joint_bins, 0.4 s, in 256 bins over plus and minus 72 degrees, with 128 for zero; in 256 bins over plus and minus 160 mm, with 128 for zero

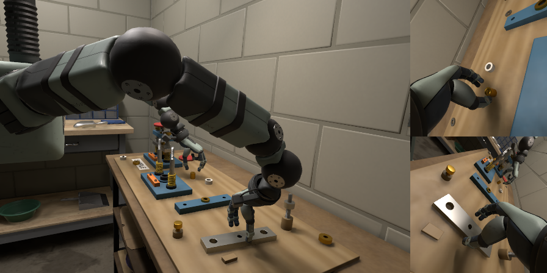R joints 121 56 26 78 28 -54 -134, 478 -376 42, 0 0 -100, 13 99 0, 54, tips 12 6 105, 20 72 106, 5 73 106, -8 34 55. L joints 107 21 61 97 39 14 -46, 551 28 54, 0 0 -100, -86 51 0, 33, tips 13 -17 104, 20 -62 106, 5 -62 105, -9 -34 56. Torso joints 738. Base. Camera 146 -787 353, 47 86 -19, 88 -47 6

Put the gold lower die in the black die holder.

128 128 128 128 128 128 128 171 128 128 128 128 128 128 128 128 128 128 128 128 127 128 127 127 127 129 127 104 128 128 128 128 128 128 128 128 128 128 128 128 128 128 128 128
